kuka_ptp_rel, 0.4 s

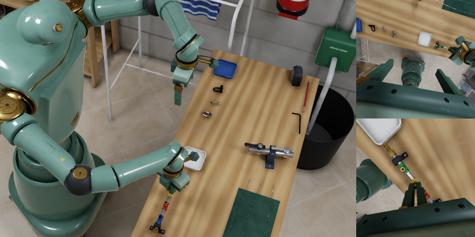R joints 94 26 -89 73 118 -105 13, 595 -164 66, 0 0 -100, 92 -40 0, 8. L joints 125 11 -90 65 158 -131 104, 548 60 322, 0 0 -100, 0 -100 0, 110. Torso joints 266. Camera 852 -1024 1656, -17 58 -80, 94 34 4

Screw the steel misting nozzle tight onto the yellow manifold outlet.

R: PTP_REL {A1 3.82, A2 -0.17, A3 -6.64, A4 -0.10, A5 2.47, A6 5.07, A7 45.79}
R: GRIP(0.0)
